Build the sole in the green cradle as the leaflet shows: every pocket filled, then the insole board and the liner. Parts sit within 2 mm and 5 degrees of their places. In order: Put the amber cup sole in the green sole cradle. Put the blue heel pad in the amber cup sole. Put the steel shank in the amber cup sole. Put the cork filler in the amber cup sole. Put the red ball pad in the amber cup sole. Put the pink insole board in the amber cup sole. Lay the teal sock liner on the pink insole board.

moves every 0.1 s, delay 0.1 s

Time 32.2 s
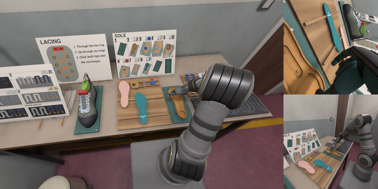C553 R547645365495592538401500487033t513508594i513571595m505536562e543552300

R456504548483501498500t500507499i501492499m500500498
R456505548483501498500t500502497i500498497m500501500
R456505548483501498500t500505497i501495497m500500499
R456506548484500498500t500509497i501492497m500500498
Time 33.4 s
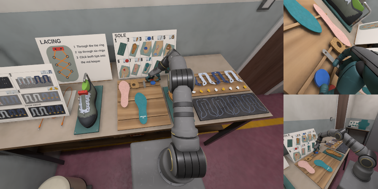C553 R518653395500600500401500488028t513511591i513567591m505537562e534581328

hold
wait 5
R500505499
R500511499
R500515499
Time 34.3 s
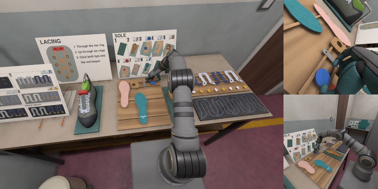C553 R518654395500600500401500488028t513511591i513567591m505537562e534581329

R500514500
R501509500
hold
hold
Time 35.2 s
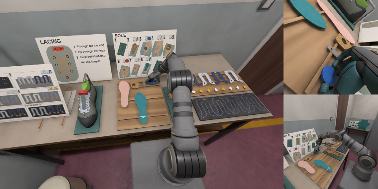C553 R518658395500600500401500488022t513515591i513563592m505537562e534583329

Ri501495500
Rt501502500i501495500
Rt500497500i500497500
Rt500500499i500498499m500500499
R501499500t500502499m500500497
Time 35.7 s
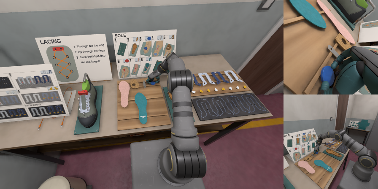C553 R518658395500600500401500488020t514515591i514559592m505537562e534583329

R501493499t500504499i500498499
R502486497m500500497
R508479488i500496499m500500497e505478488
R516477476t500501500i501497499
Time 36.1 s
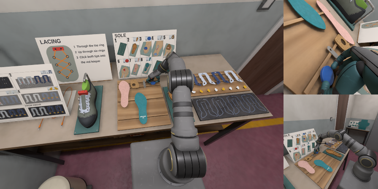C553 R518656395500600500401500488018t514517590i514559592m505537559e534580328

R525482463
R530490453
R533496448t500502499i500496499
R535498446
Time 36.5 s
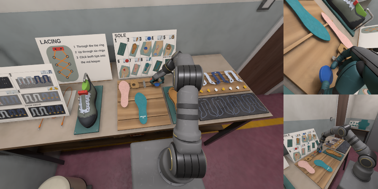C553 R526650382500600500401500488018t513517591i515559591m505537557e537567319

R535499445
R536500445i501495499
R536500445t500502500i500497500m500500499
R535500447499500500500i500499501m500500505
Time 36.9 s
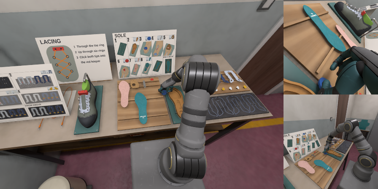C553 R538650364500600501401500488014t514519590i515554591m505537557e540558309

R525500462t501504501i500496501
R513500479t501505501
Ri501495500
Rt501504500i501495500m500500501
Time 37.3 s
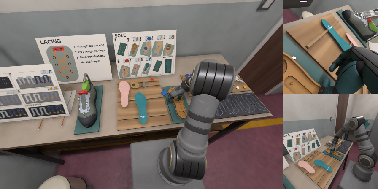C553 R545650352500600500401500488008t514523591i515551592m505537562e541555305

Rt500503499i500495500
R500500500500500500500t500503499i500495500
Rt500503500i501495500
Rt500503500
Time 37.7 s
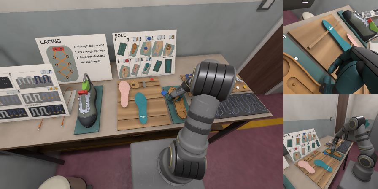C553 R545650352500600500401500488001t515527590i516545592m505536562e541555305

Rt500504500
R500498502t500498500i499509500
R498494506500502500500t500492500i498515499
R496491510500505500500t499486500i497519499
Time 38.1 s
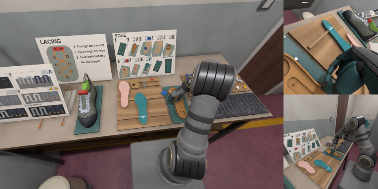C553 R545650352500600500401500488000t515529591i516547592m505537562e541555305

R494492512501512500500t498485501i497517500
R494495512501517500500
R495498512501521500500t498493500
R495499511501523500500t500497499
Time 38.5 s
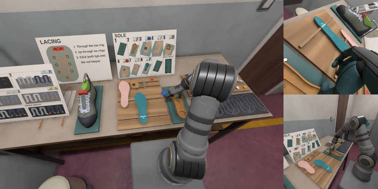C553 R544648356500600501400500502025t513513591i513566592m505537562e540554303

R495499511502524500500t500498499
R495499510502524500500
R495500511502524500500
R495500511501524500500
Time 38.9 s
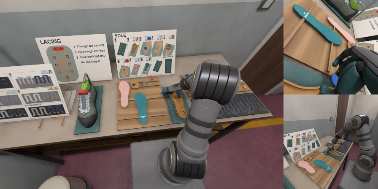C553 R542647360501600502405500530028t513511590i513567592m505537562e539551299

R495500511501524500500
R495500510501523500500
R495501510502523499500
R495501511502523499500
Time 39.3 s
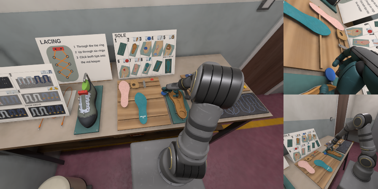C553 R540648363502600503416499555028t513511590i513567592m505537562e538550296

R495501511501524499500
R495501511501524499500
R495501511501524499500
R495501510501524499500
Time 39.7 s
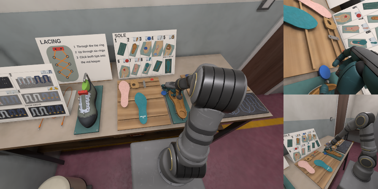C553 R538648367504600504435500576028t513511590i513567592m505537562e536548293

R495502510501524499500
R495503510501524499500
R495504510501523499500
R496505510501523499500
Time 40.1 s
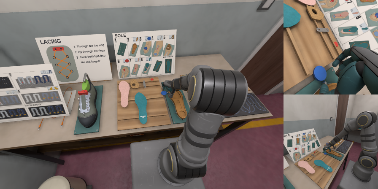C553 R537649370506600503459499591028t513511590i513567592m505537562e534548291

R496506510501522498500
R496508509501520499500
R497511506500514499500
R498512504500509499500
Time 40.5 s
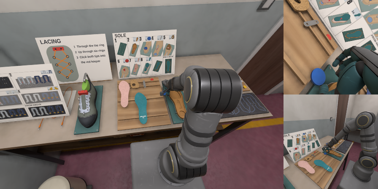C553 R535651373508600503483499598028t513511590i513567592m505537562e532549293

R500509502e495503507
hold
hold
hold
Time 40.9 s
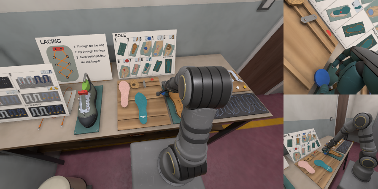C553 R535654374509600502488499599028t513511590i513567592m505537562e531549295

hold
R499496499499499501500t500499500i500502499
R500489500499497501500t501494505i500507505
R503482498499492502500t500490510i500512512e511495488
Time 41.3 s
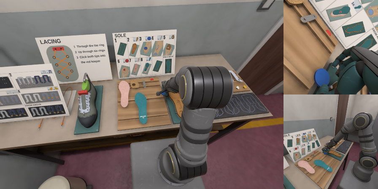C553 R535654374508600502487499599029t513510591i513568592m505537562e533549295

R506480494497488503500t500487513i500513513
R509484485495484503500t499489509
R513489476493482503500t500492504
R514498475493483502500i500502500
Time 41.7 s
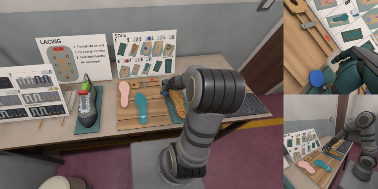C553 R536648371505600500474501596052t513496604i513584605m505537562e535547289

R512504479494484502500t500499500
R508507485496488502500
R505509492497492502500
R503507496
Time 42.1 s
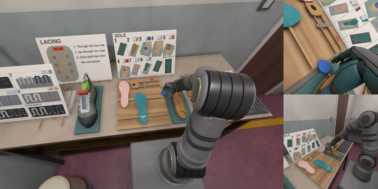C553 R540649364503600495457506590055t513494605i513586605m505537562e537547290

R501504499499498500500
hold
hold
hold
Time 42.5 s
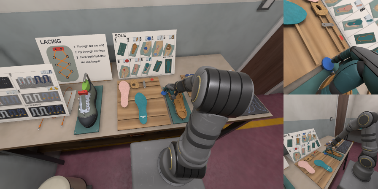C553 R540650363503600494455507589055t513494605i513586605m505537562e537548291

R501500501
R501503501
R501508501
R500511501
R500512501
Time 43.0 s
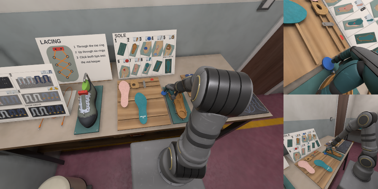C553 R540652364503600494455507589055t513494605i513586605m505537562e537548292

R499509501
R498505501
R496502502
R494501502
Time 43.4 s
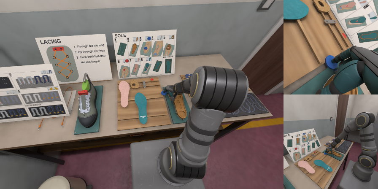C553 R540654364503600494455507589055t513494605i512586605m505537562e537549294

R493501503
R492501504i501500500
R492502504
R492502504
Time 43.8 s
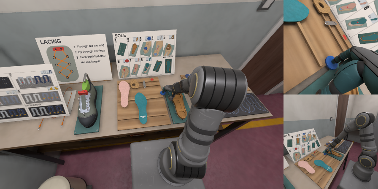C553 R538655365503600494455507589054t513494605i512585605m505537562e536549294

R492502504
R491502504i502501500
R492502504
R492501503
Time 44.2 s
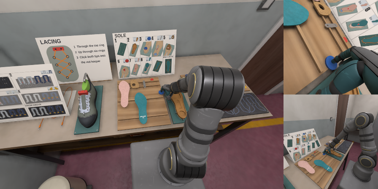C553 R535655366503600494455506589055t513494604i513586605m505537562e536549295

R492501503
R491501503
R491501504
R492501504
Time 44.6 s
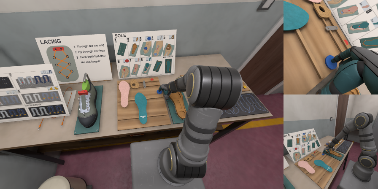C553 R532655367503600494455506589055t513494604i513586605m505537562e535549295

R492501504i500499500
R492501504
R494500503
R497496502
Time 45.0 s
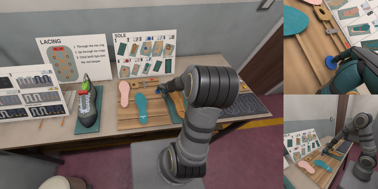C553 R529655369503600494455506589055t513494604i513585605m505537562e534550296

R499492501
R500486500
R501486500
hold
